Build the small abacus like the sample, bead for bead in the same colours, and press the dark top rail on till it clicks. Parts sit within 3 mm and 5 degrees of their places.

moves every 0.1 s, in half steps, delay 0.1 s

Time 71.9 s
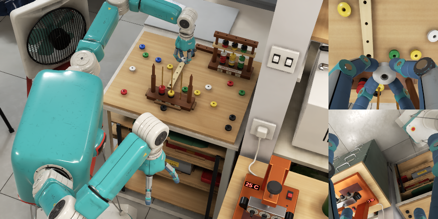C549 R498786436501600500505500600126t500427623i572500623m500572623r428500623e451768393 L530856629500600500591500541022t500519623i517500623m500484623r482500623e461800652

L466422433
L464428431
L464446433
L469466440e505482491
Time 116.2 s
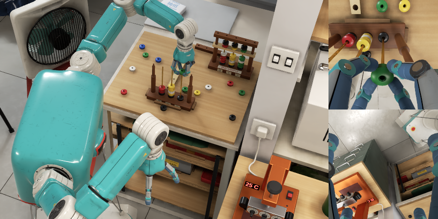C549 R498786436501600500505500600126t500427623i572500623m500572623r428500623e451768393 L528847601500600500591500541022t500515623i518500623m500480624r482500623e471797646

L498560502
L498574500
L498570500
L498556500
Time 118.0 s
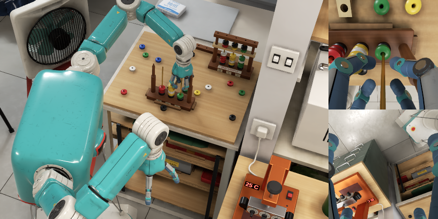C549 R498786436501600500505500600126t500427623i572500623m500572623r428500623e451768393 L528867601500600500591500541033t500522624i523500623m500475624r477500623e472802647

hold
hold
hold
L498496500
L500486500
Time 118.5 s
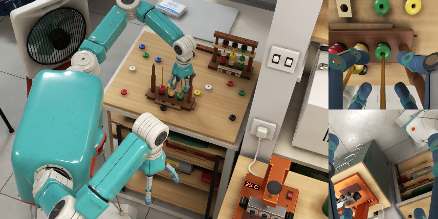C549 R498786436501600500505500600126t500427623i572500623m500572623r428500623e451768393 L528867601500600500591500541048t500531623i530500623m500469623r470500623e472802647

L500470500
L498452500
L498434500
L500416502
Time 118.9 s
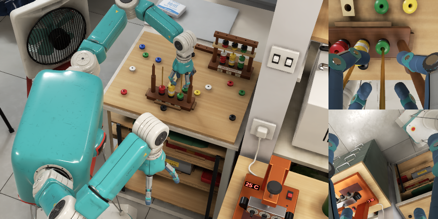C549 R498786436501600500505500600126t500427623i572500623m500572623r428500623e451768393 L528860601500600500591500541048t500531623i530500623m500469623r470500623e472801647

L501402506
L508408529500504500500
L517428553500510500500
L523476570500512500500e489496505
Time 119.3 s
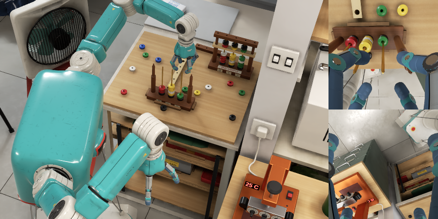C549 R498786436501600500505500600126t500427623i572500623m500572623r428500623e451768393 L529841605500600500592500539048t500531623i531500623m500469623r470500623e470796647

L525524572500512500500
L517566553500510500500
L508590531502506500500
L504600517502504500500
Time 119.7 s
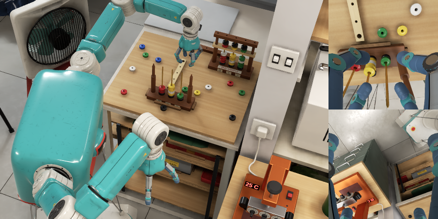C549 R498786436501600500505500600126t500427623i572500623m500572623r428500623e451768393 L534849618500600500595500531048t500531623i531500623m500469623r470500623e468798648

L503598510
L501588508
L501572508500502498500
L499554506
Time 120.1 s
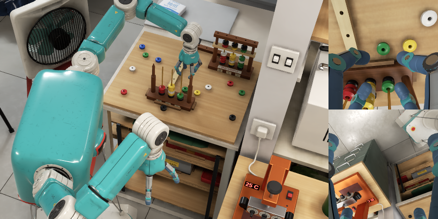C549 R498786436501600500505500600126t500427623i572500623m500572623r428500623e451768393 L535869620500600500595500530048t500531623i531500623m500469623r470500623e469804650

L499536504
L500516502
hold
hold
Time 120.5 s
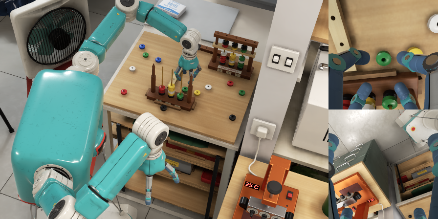C549 R498786436501600500505500600126t500427623i572500623m500572623r428500623e451768393 L535876621500600500596500529048t500531623i531500623m500469623r470500623e470807650

hold
L498498500
L498508500e504496497
L498524500
L500536498500502500500
L500546500
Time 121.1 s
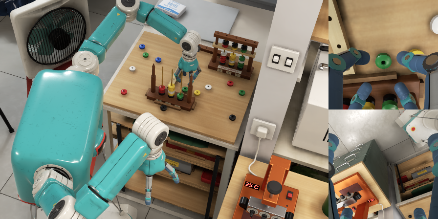C549 R498786436501600500505500600126t500427623i572500623m500572623r428500623e451768393 L535880621500600500596500529048t500531623i531500623m500469623r470500623e470806650

L498546500
L498540500
L498530500
L498518502
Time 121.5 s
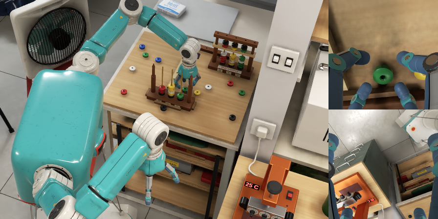C549 R498786436501600500505500600126t500427623i572500623m500572623r428500623e451768393 L535890621500600500596500528048t500531623i531500623m500469623r470500623e473810649

L498506500
L500500500
hold
hold
hold
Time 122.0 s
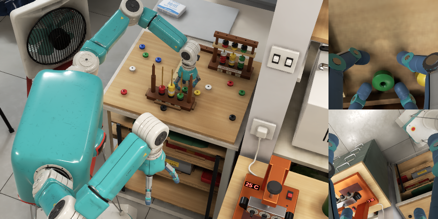C549 R498786436501600500505500600126t500427623i572500623m500572623r428500623e451768393 L535892621500600500596500528048t500531623i531500623m500469623r470500623e473811649

L496498498t500495500i495500500m500504500r505500500
L495498495
Lt500495500i495500500m500504500r505500500
L498496498498500500500t500495500i495500500m500505500r505500500
Lt500495500i495500500r505500500
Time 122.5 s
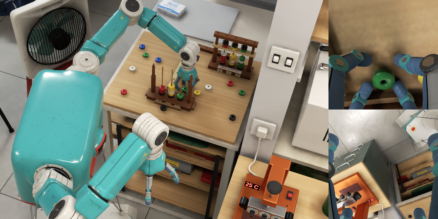C549 R498786436501600500505500600126t500427623i572500623m500572623r428500623e451768393 L535892621500600500596500528040t500526623i526500623m500473623r474500623e473811649

Lt500495500i495500500m500504500r505500500
Lt500495500i495500500m500505500r505500500
Lt500495500i495500500r505500500
L498500500t500495500i495500500m500505500r505500500
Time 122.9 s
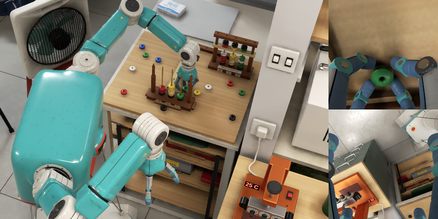C549 R498786436501600500505500600126t500427623i572500623m500572623r428500623e451768393 L535891620500600499596500528030t500520623i521500623m500477623r479500623e473811649

Lt500495500i494500500m500505500r506500500
L498500500t500498499i496500498m500503499r504500498
Lt500496497i491500495m500508496r509500495
Lt500495497i491500495m500509496r509500495
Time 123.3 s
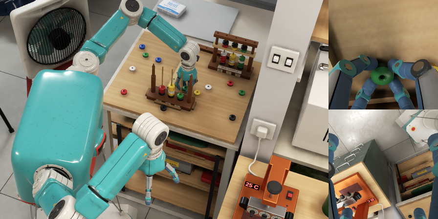C549 R498786436501600500505500600126t500427623i572500623m500572623r428500623e451768393 L535892620500600499596500528024t500517624i519500624m500479624r481500624e473811649

hold
Lt500496498
L500496500
L500486500
L500474500
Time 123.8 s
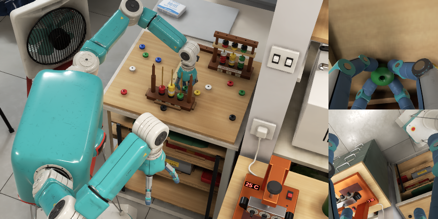C549 R498786436501600500505500600126t500427623i572500623m500572623r428500623e451768393 L535892620500600499596500528023t500516622i518500623m500480623r482500623e473811649

L498456498
L496438498500498500500
L497418496
L497406494
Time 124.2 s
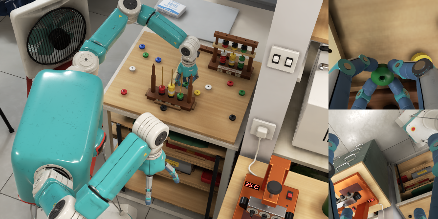C549 R498786436501600500505500600126t500427623i572500623m500572623r428500623e451768393 L535883620500600499596500529023t500517622i518500623m500480623r482500623e471808650

L497398492
L495396489500498502500
L496394487e493468493
L494396483500496500500e497466490
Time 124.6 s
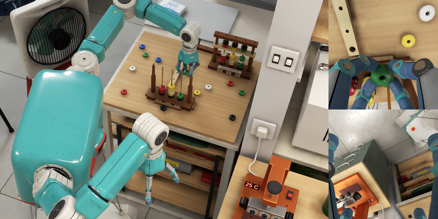C549 R498786436501600500505500600126t500427623i572500623m500572623r428500623e451768393 L534862618500600499595500530023t500517622i518500623m500480623r482500623e468803650

L488402470500494500500
L481414457500492500500
L479438445502490500500
L479464443502488500500
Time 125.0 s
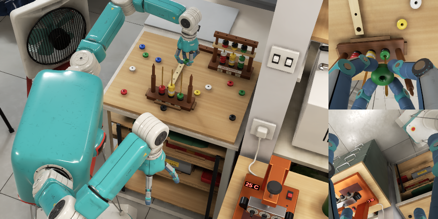C549 R498786436501600500505500600126t500427623i572500623m500572623r428500623e451768393 L532842612500600499594500534023t500517622i518500623m500480623r482500623e468796648

L482484451500490500500
L486494464498492500500
L492498481
L497498494
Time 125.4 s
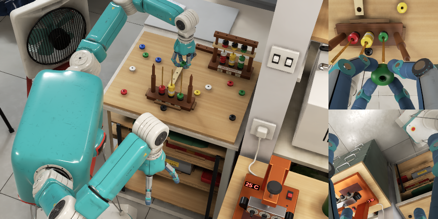C549 R498786436501600500505500600126t500427623i572500623m500572623r428500623e451768393 L528837602500600500591500541023t500517622i518500623m500480623r482500623e470794646

hold
hold
L498516500
L500534502
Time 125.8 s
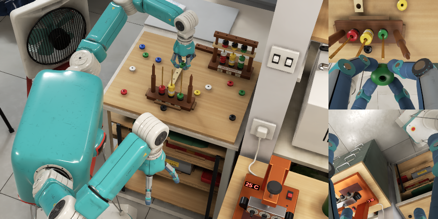C549 R498786436501600500505500600126t500427623i572500623m500572623r428500623e451768393 L528838601500600499591500541023t500517622i518500623m500480623r482500623e470794646

L499536504
L500526502
L498518500
L498518500
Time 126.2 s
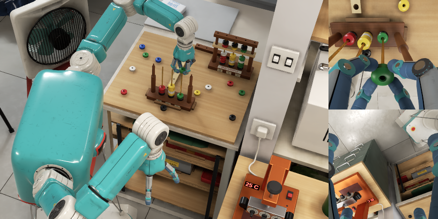C549 R498786436501600500505500600126t500427623i572500623m500572623r428500623e451768393 L528845601500600499591500541023t500517622i518500623m500480623r482500623e470796646

L498524502
L498536500
L498558500
L500574500
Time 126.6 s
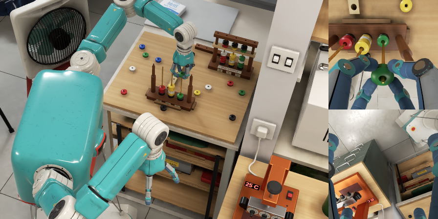C549 R498786436501600500505500600126t500427623i572500623m500572623r428500623e451768393 L528852601500600499591500541023t500517622i518500623m500480623r482500623e471798647

L498570500e508512499
L498554500e506512501
L498528500500500500500e504508501
hold
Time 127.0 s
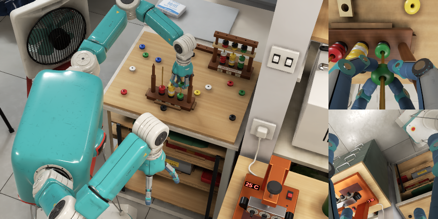C549 R498786436501600500505500600126t500427623i572500623m500572623r428500623e451768393 L528866601500600500591500541023t500517622i518500623m500480623r482500623e472801647

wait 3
Lt500497499i494500498m500505498r506500498
Lt500499499i498500499m500502499r502500499
Lt500501500i501500500m500499500r499500500
Lt500502500i502500500m500498500r498500500
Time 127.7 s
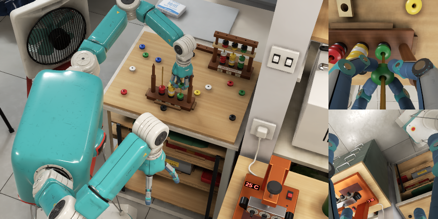C549 R498786436501600500505500600126t500427623i572500623m500572623r428500623e451768393 L528867601500600499591500541023t500517623i518500623m500481623r482500623e472802647

Lt500503500i503500500m500497500r497500500
Lt500504500i504500500m500496500r496500500
Lt500513500i512500500m500488500r488500500
Lt500517500i517500500m500484500r483500500
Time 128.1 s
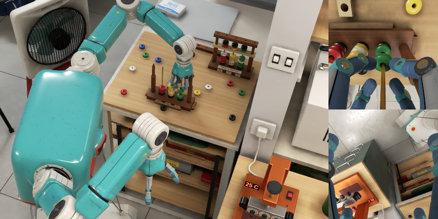C549 R498786436501600500505500600126t500427623i572500623m500572623r428500623e451768393 L528867601500600499591500541029t500520623i521500623m500478623r479500623e472802647

Lm500487500
Lt500508500
hold
hold
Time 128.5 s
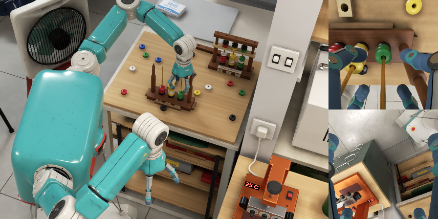C549 R498786436501600500505500600126t500427623i572500623m500572623r428500623e451768393 L528867601500600499591500541059t500536623i536500623m500464623r464500623e472802647

Lm500499500
Lt500501500
L498496500
L498484500
L500468500
L500448500
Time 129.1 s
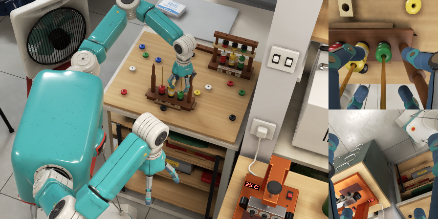C549 R498786436501600500505500600126t500427623i572500623m500572623r428500623e451768393 L528865601500600499591500541062t500538623i538500623m500462623r462500623e472802647

L498432500
L498412500
L503398504500502500500
L526406517500512500500
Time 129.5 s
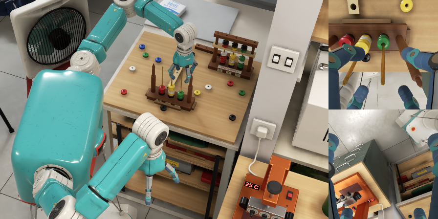C549 R498786436501600500505500600126t500427623i572500623m500572623r428500623e451768393 L528849601500600499591500541062t500538623i538500623m500462623r462500623e471798647

L550426533500524500500
L567452545502532500500
L574476550502536500500e538496473
L572516550500536498500
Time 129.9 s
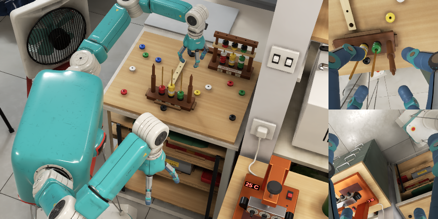C549 R498786436501600500505500600126t500427623i572500623m500572623r428500623e451768393 L539835609500600500597500523062t500538623i538500623m500462623r462500623e475795643

L565552545500532498500
L550582537500524500500
L537594527500518498500
L529600522502516498500
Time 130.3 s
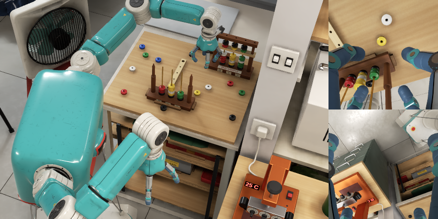C549 R498786436501600500505500600126t500427623i572500623m500572623r428500623e451768393 L552848617499600499600501502062t500538623i538500623m500462623r462500623e483800639

L526598519500514498500
L522588515500512498500
L517572512500508498500
L513552510500506500500
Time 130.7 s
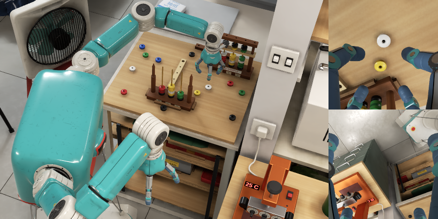C549 R498786436501600500505500600126t500427623i572500623m500572623r428500623e451768393 L558869621500600500600500492062t500538623i538500623m500462623r462500623e487809639

L509536507500504500500
L503518504
hold
hold
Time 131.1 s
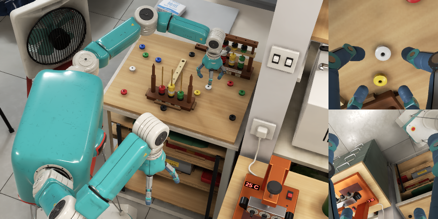C549 R498786436501600500505500600126t500427623i572500623m500572623r428500623e451768393 L560876622500600500600500490062t500538623i538500623m500462623r462500623e489813637

hold
hold
L498516500500502500500t500496500i495500500m500505500r505500500
L498534500
L496546499t500496500r505500500
